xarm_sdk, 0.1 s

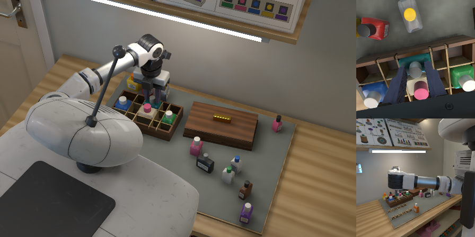R 748 247 86, 1 0 -100, 16 -99 0, 30. Base. Camera -230 -414 1303, 58 33 -75, 51 -86 1
arm.set_servo_cartesian([747.7, 246.7, 85.7, 179.9, -0.5, 9.0])
arm.set_gripper_position(231)
base.move(0.0, 0.0, 0.0)

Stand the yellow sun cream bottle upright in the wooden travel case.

arm.set_servo_cartesian([750.5, 253.4, 104.7, 179.8, -1.0, 8.0])
